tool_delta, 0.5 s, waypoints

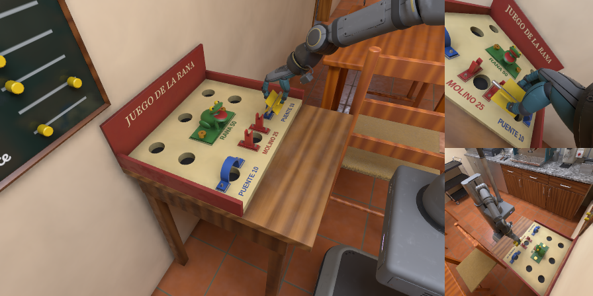R 120 484 682, 1 100 0, -88 1 48, 25, tips 13 19 104, 18 58 105, 3 56 105. Base. Camera 623, -5 70 71, 100 8 0

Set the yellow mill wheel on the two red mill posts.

R569538518499500499485t501512498i499491498m500497499 B500500500
